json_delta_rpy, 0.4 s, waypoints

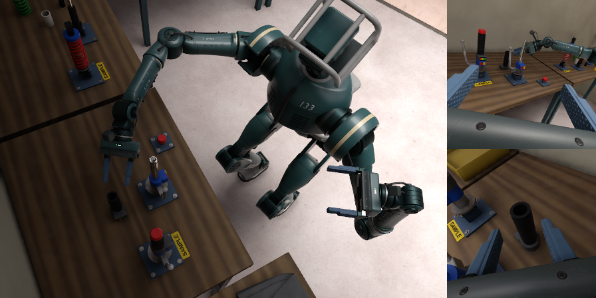R 703 -140 135, 62 60 -50, 69 -72 -1, 54. L 289 302 303, 67 -74 -7, -74 -67 0, 110. Base. Camera 830 344 1227, -37 -30 -88, -76 64 10

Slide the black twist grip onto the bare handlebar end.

{"right": {"position": {"x": 13.7, "y": 7.4, "z": 3.0}, "rotation": {"roll": -0.1, "pitch": -0.8, "yaw": 3.2}}, "left": {"position": {"x": -0.3, "y": -0.2, "z": 0.1}}, "base": {"forward": -0.1, "left": -0.9, "turn_left": 0.0}}
